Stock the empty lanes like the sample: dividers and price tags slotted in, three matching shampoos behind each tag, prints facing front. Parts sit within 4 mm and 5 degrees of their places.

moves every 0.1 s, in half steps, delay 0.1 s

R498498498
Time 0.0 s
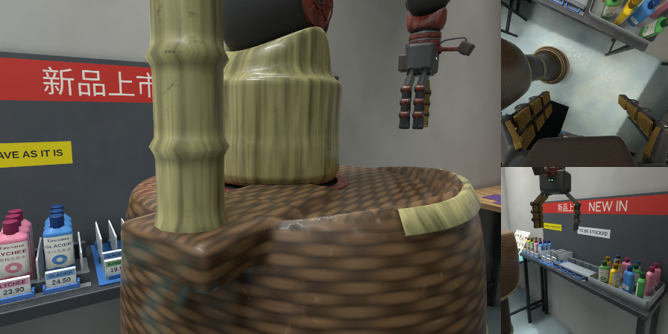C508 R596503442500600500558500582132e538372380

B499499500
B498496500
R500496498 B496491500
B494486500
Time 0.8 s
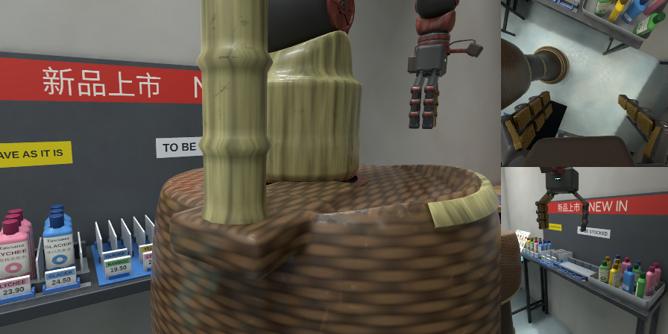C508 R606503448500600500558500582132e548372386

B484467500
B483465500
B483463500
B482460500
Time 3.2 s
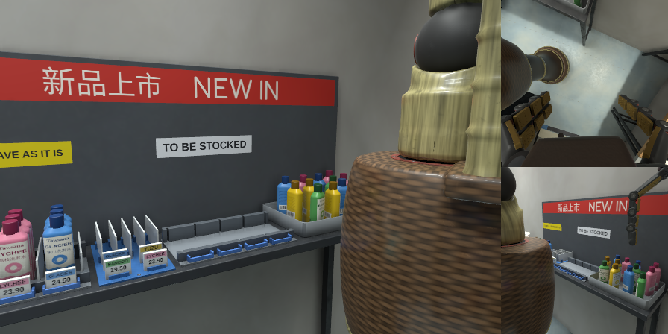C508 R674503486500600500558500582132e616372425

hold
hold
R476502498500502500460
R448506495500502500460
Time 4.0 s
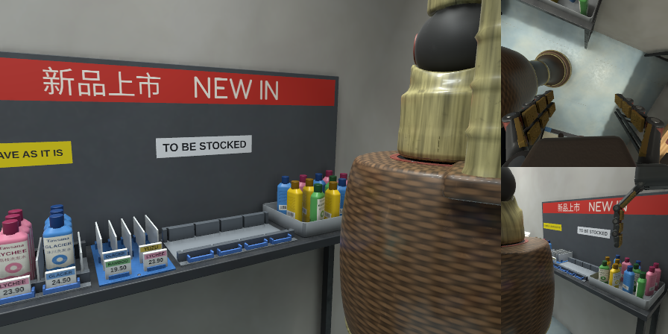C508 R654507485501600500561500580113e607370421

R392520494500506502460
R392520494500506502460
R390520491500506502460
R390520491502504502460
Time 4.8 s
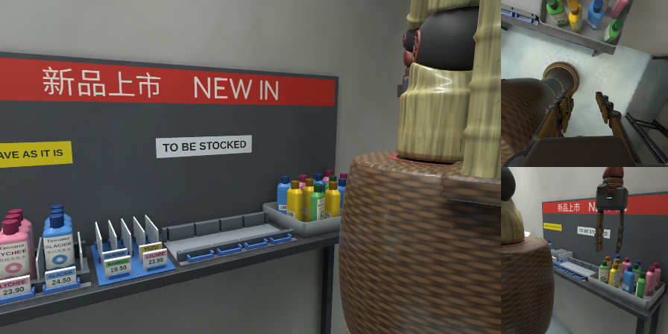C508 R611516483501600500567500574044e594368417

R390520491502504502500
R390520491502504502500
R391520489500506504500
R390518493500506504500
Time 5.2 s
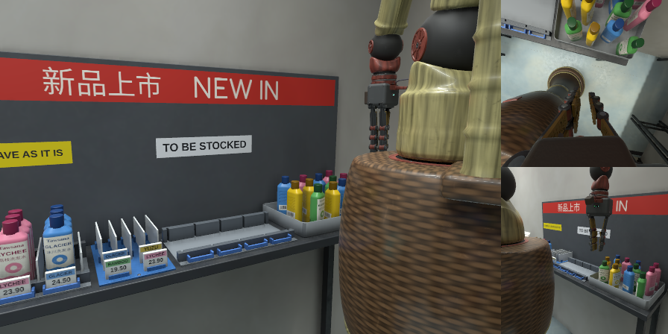C508 R585521482501600500570499572018e586369419

R390518493502506504500
R390520493502506504500
R392520492500506504500
R392520492500506502500
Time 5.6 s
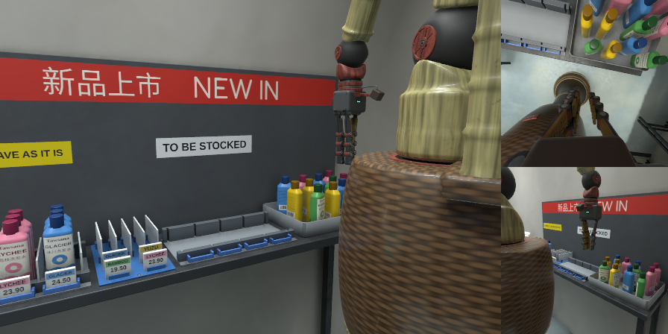C508 R562526481501600500573499568018e578372423

R390520493
R388520493500504504500
R390520493500506504500
R390520493500506504500
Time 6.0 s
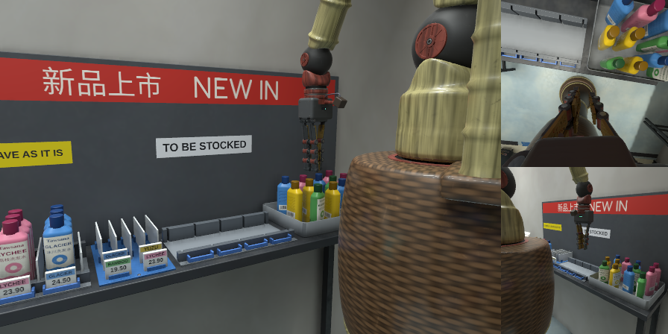C508 R539531479501600500575499566018e567375428

R390520493500506504500
R390518493500506504500
R392518494500506502500
R390520495502506502500
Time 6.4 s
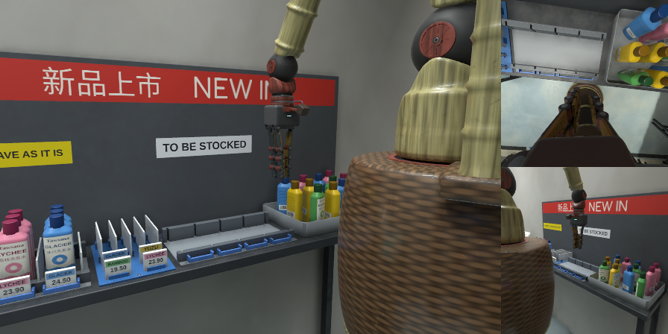C508 R516535478501600500578499562018e554380432

R390520495502506504500
R390520495500504504500
R392520496500504502500
R392520494500506502500
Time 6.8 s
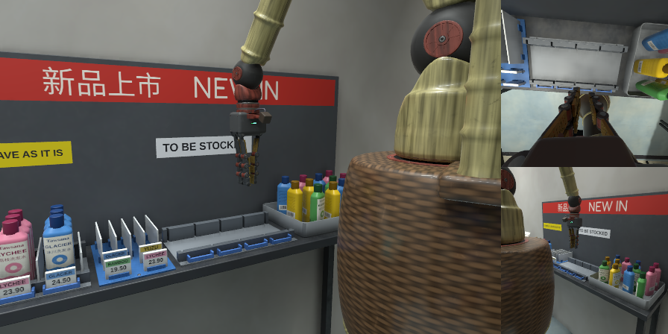C508 R496539477501600500580499560018e544385434

R390520493500506504500
R390518495500506504500
R392520496500506502500
R392520496500506502500
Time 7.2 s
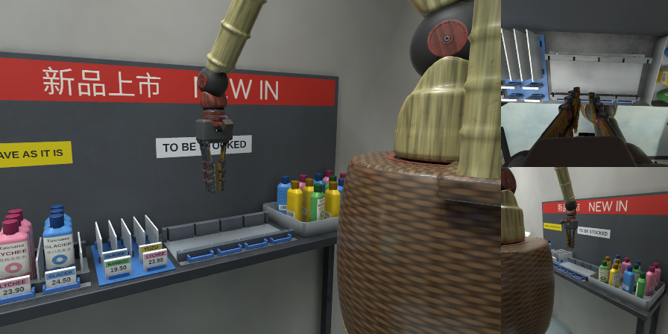C508 R470545475501600500583499556018e526396436

R392520496500506502500
R392520498
R394522496500504502500
R398524496500506504500
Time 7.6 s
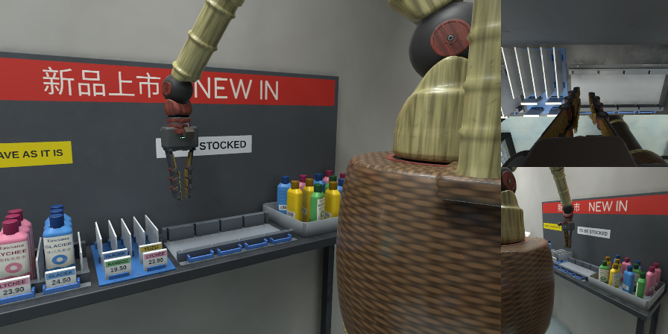C508 R447550474501600500585499553018e513408436

R410528497502506504500
R430530497
R458530498500502502500
R482526500
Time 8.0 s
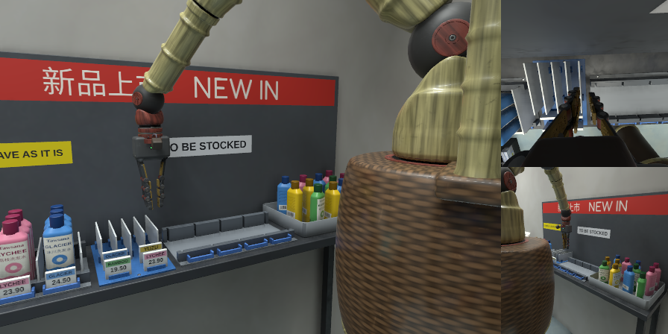C508 R431556473501600500587499550018e503419437

R498516502
R504506502
hold
hold
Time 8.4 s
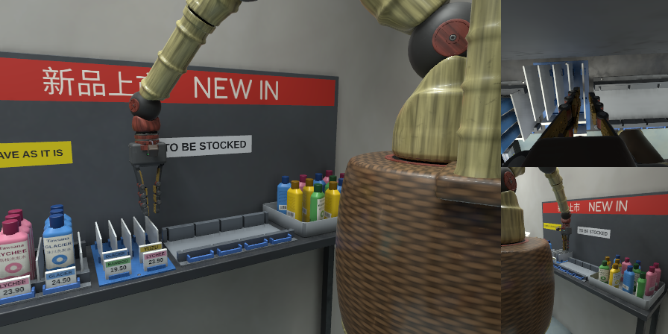C508 R430559474500600500587500550018e502421437

hold
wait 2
R506492501
hold
hold
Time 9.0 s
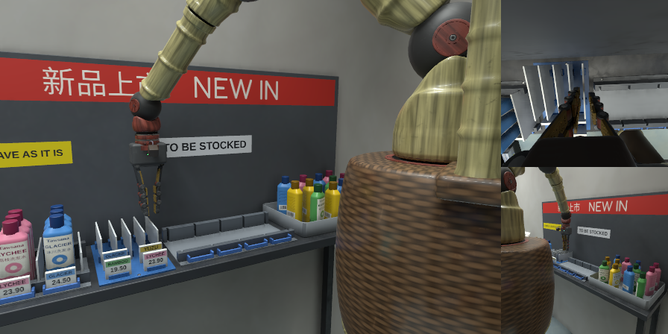C508 R430559474500600500587500550018e503421437

hold
hold
R502508496
R503522490
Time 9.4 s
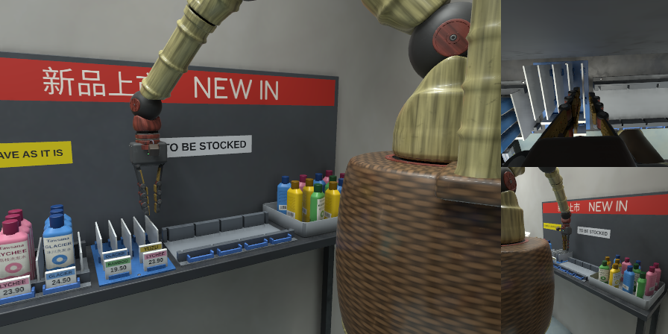C508 R430559473500600500587500550018e502421437

R505538492
R504542496
R504538500
R502524500
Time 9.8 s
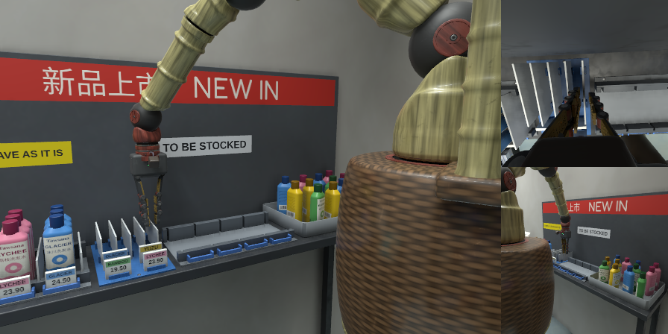C508 R431568472500600500587500550018e500427438

R504510500
hold
hold
hold
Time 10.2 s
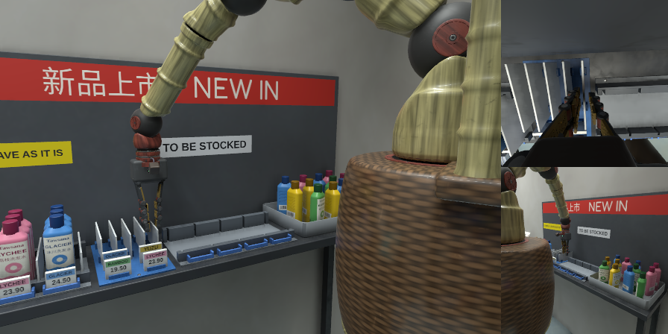C508 R431570472500600500587500550018e500428438

R502496500500500500482
hold
hold
hold
hold
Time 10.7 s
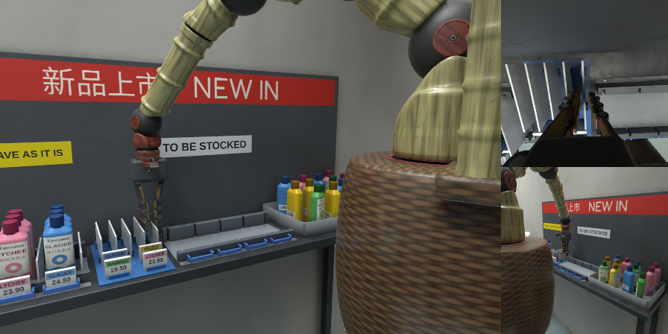C508 R431570472500600500587500550018e500428438

hold
hold
hold
hold
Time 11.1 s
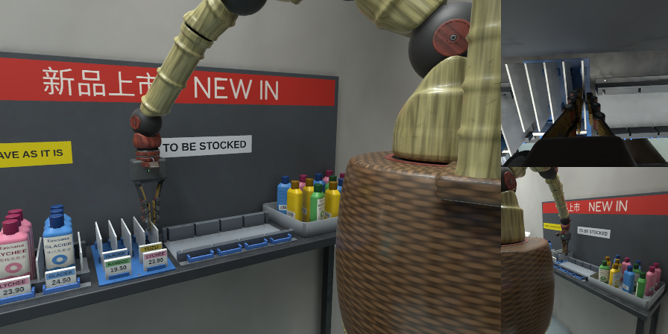C508 R431570472500600500587500550003e500428438

hold
hold
hold
R504492500
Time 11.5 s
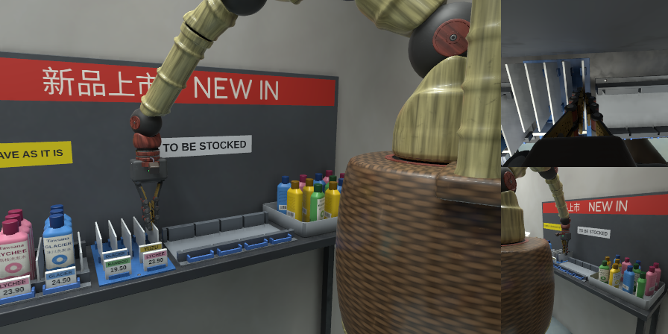C508 R431570472500600500587500550003e500428438

R504474500
R504452500
R516430506
R537424512500500500500
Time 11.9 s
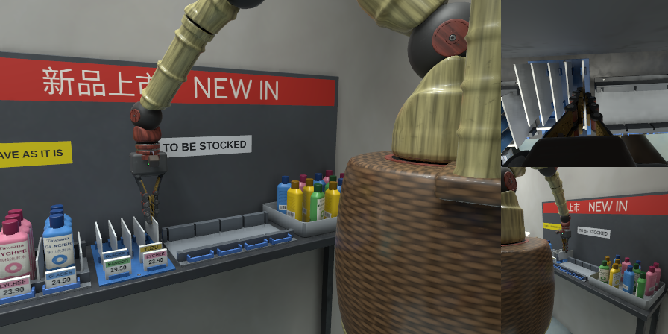C508 R432562473500600500587500550002e502422437

R564442522
R589470531
R603492536
R603496538
